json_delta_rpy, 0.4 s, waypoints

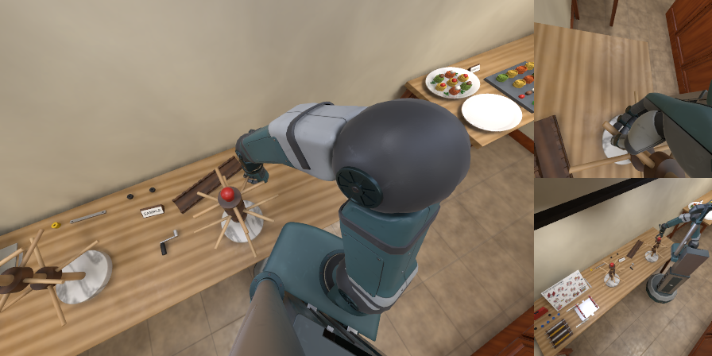R 235 400 1101, -7 60 -80, 10 -79 -60, 6, tips 15 36 125, 24 57 125, 7 57 126. Base. Camera -4 201 1736, 38 19 -90, 45 -89 0

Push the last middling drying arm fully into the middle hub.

{"arm": {"position": {"x": -3.7, "y": -1.0, "z": 0.3}, "rotation": {"roll": 0.1, "pitch": -0.1, "yaw": -0.1}, "grip": 0.00, "thumb": {"thumb_x": -1.7, "thumb_y": 24.0, "thumb_z": -10.0}, "index": {"index_x": -2.5, "index_y": -11.7, "index_z": -4.7}, "middle": {"middle_x": -1.6, "middle_y": -12.9, "middle_z": -7.0}}}
